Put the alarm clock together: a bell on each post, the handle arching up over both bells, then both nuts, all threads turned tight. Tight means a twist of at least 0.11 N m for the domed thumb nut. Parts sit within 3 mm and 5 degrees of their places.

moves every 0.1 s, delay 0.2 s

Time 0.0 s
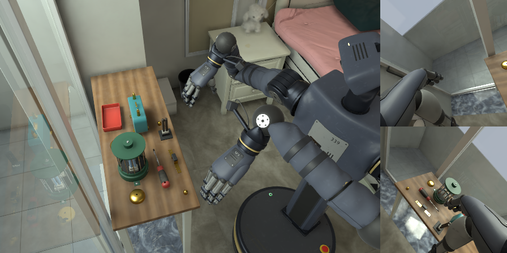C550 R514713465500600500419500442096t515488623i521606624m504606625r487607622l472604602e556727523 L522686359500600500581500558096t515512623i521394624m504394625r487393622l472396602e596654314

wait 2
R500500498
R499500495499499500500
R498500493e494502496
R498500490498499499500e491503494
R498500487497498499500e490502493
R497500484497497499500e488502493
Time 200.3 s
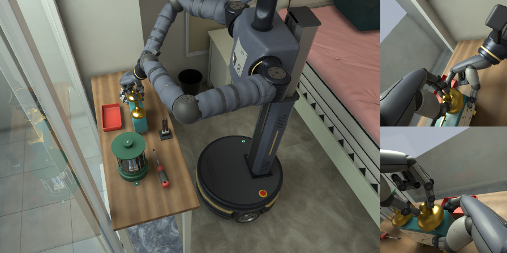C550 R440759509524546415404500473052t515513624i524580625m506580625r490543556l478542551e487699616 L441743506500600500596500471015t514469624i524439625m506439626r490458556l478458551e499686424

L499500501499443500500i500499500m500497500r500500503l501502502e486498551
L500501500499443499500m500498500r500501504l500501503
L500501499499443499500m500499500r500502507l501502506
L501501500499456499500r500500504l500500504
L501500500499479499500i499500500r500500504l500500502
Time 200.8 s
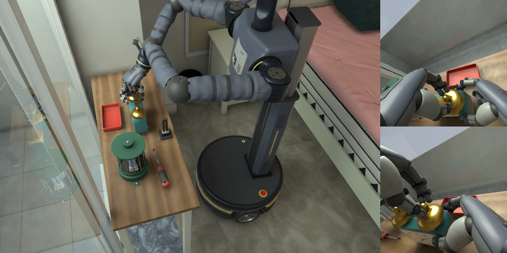C550 R440759509524546415404500473052t515513624i524581625m506580625r490543556l478542551e487699616 L440742506500600501574500567021t515471624i524436625m506435626r490458559l478460553e493685446

Lr500500502l500500502
L501501499500499500500r500500502
Lr500500502
Lr500501501l500500501
Lt500495500i500505500m500506500r500501501l501501501
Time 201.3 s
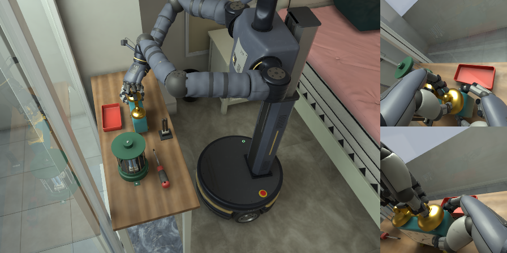C550 R440759509524546415404500473052t515513624i524581625m506580625r490543556l478542551e487699616 L441742506500600500551500586021t515471624i523436625m506435626r490459565l478460558e492688457

hold
Lt500495500i500505500m500506500
Lt500495500i500501500m500506500
Lt500498499i500502499m500502499
Lt500494498i500504499m500503498r500500499
Lt500491497i499505498m500504497r500500497l500500497
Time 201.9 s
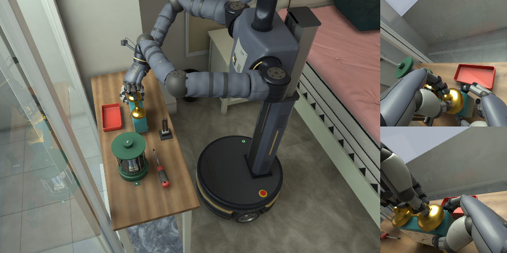C550 R440759509524546415404500473052t515513624i524580625m506580625r490543556l478542551e487699616 L441743506500600500551500586012t515467625i524440625m506441626r490460566l479461559e492688457

Ll501500497
L499499500500511500500r500500497e501493490
L499499500500530500500t501492498r500500497l501499497
Rt500529494m500484496 L500499499500544500500
L500499499500548500500i500504499r500500497e507492457
L500499500500549500500r500499497l500500498
L500499500501549500500t500490497i499505499
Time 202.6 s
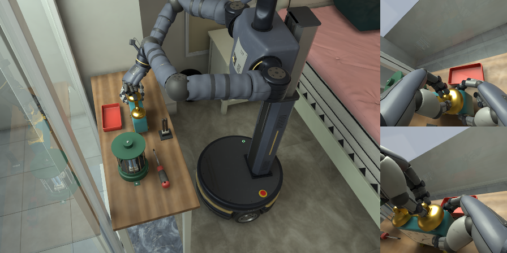C550 R439759509524546415404500473052t515513624i524581625m507580625r490543556l478542551e487699616 L441743506500600500579500561011t515467624i523440625m507442625r490460561l479460555e493686447

L501499500501548500500t501489497m499504499r500499498l500499498e513503460
L501499499501548500500m499505498r500499498
L500500500501547500500t500489497i499506498l500499499e511504474
L500500500501543500500i499507498l500499499e508499483
L500499500501537501500r499499499
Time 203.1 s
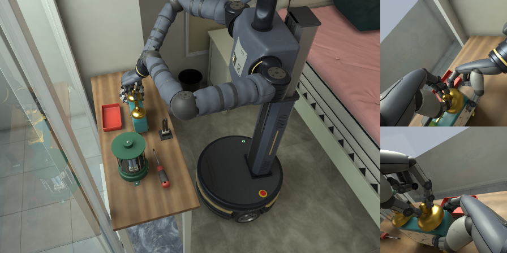C550 R439759509524546415404500473052t515513624i524580625m507580625r490543556l478542551e487699616 L441743506500600499597499475010t517465624i524440626m506442626r490459558l479459552e498686426

L500499500501522501500
L500499500500508500500
L500499500
L500499500500500500500
L500499500501499500500t499492497i499504498m500504498r500499499
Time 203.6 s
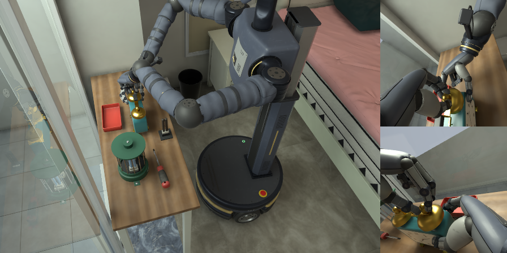C550 R439759509524546415404500473052t515513624i524580625m507580625r490543556l478542551e487699616 L441743506500600500572500430009t516466624i524441625m505442625r490458556l478458551e501687421

L500499500500492500500t500497499i500501499m500501499r500499500
L500499500500484500500t500501500i500499500m500499500r500501500
L500499501500471500500t500502500i500498500m500498500r500501500e496506507
L500500501499459500500t500503500i500497500m500497500e492516514
L500500501499451500500t501503500i500496500m500496500
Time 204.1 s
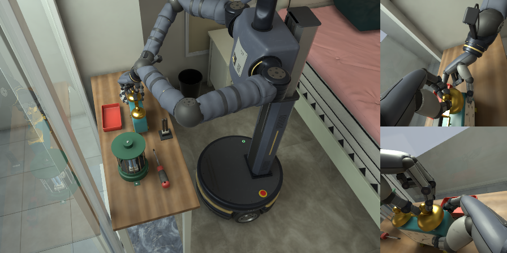C550 R439759509524546415404500473052t515513624i524580625m507580625r490543556l478542551e487699616 L441743506500600500579500439011t516467624i524440625m505441625r490457556l478458551e501686422

L500500500500447500500
L499500500500444500500t500502500m500497500r500500502l500501501e485498544
L500501500499443499500t499501500l500501503e486494551
L500500500498443500500m501499500r500501506l500501503
Rt501530494m499484496 L500500500499444500500t499500500r500501504l501501505e492503554
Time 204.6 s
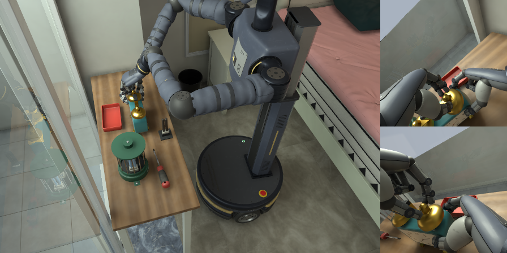C550 R439759509524546415404500473052t515513624i524580625m507580625r490543556l478542551e487699616 L440742506500600501597500523020t517471625i524436625m505437625r490458557l478459551e495690436

L501501500499458499500
L501500500499480499500r500500502l500500503
Lr500500502l500500502
Lr500500502
Lr500500502l500500501
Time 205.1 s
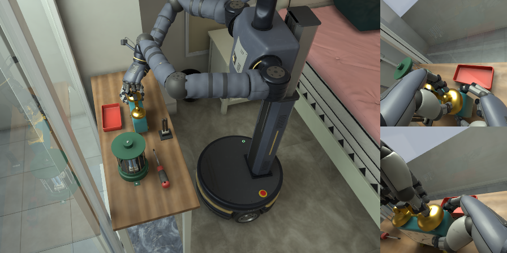C550 R439759509524546415404500472052t516513624i524580625m507580625r490543556l478542551e487699615 L440742506500600501551500586021t515471625i524435625m506436625r490459562l479460557e492690457

Lr500500502l500500501
hold
L500501500
hold
Ll501501501
hold
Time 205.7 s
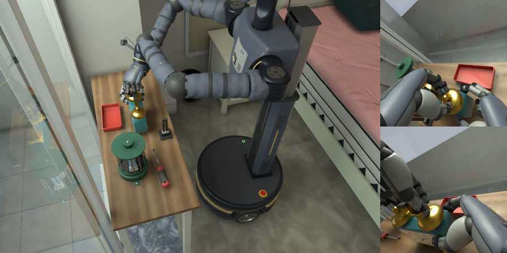C550 R439759509524546415404500473052t516513624i524580625m507580625r490543556l478542551e487699615 L440743506500600500551500586021t515471625i524435625m506436625r490459565l478460559e492691457

hold
Lt500495500i500505500m500505500
hold
Lt500495500i500506500m500505500
Li500506500m500503500
Lt499500500i500506500m500500499
Lt500496499i499502499m500502499
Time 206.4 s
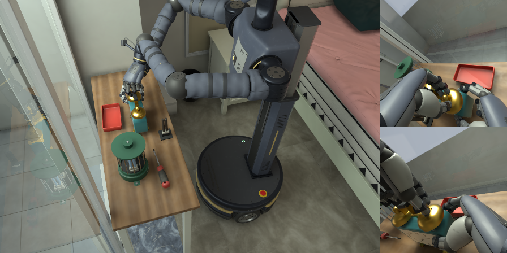C550 R439759509524546415404500473052t516513624i524580625m507580625r490543556l478542551e487699615 L440743506500600500551500586013t516468625i524441626m507440626r490459566l479461560e492691457

Lt500491497i499502498m500504498r500500499l500499498
Lt501490497m499505498r500500497l501500497
L500500499500505500500i499503499
L500500499500522500500m500505498r500500497l501500497
Re500501501 L500499499500539500500r500500497e503492464
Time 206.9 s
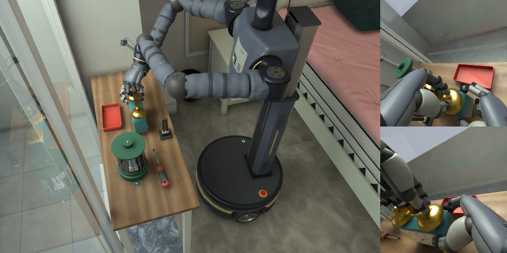C550 R439759509524546415404500472052t516513624i524580625m507580625r490543556l478542551e487699615 L440743507500600500552500586010t515466624i524442625m506440625r490459564l479461558e492691457

L500499498500547500500t500491498l500500498
L500500499500549500500t499490497i499504498m500505498r500500497l500500498e509495454
L500499499501549500500t499488496i499505498l500500498
L500499499501549500500r500499497l500499498e513500458
L500499499501549501500m499505498l500499498
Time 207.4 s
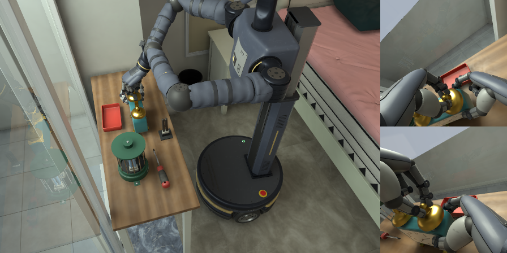C550 R439759509524546415404500472052t515513624i524580625m507580625r490543556l478542551e487699615 L441743506501600499596500527010t517466625i524443625m507441625r490460560l479461554e494688440

L499499499501548501500t498489496r500499498
Re500502500 L499499499501545500500e510501479
Re500503500 L499499499501542500500r500499499l500499499e506498487
L498499499501529501500
L498499500501512501500
